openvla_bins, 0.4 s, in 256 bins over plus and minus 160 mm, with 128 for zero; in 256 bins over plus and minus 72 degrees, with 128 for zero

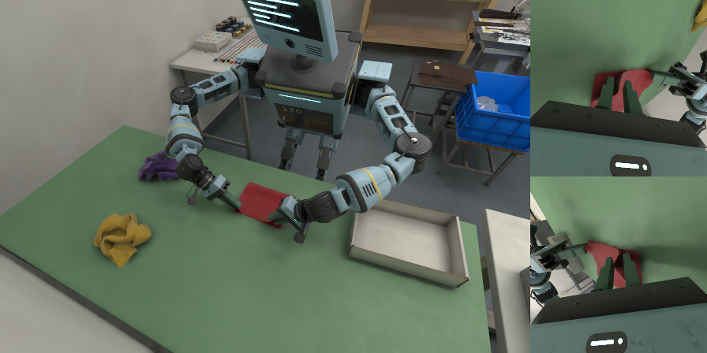R -104 102 890, 71 64 29, -59 33 74, 18. L 32 143 845, -63 28 72, -67 -67 -33, 18. Base. Camera 751, -5 -68 -73

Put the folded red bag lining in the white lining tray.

106 110 128 128 128 128 41 153 126 116 128 128 128 41 128 128 128
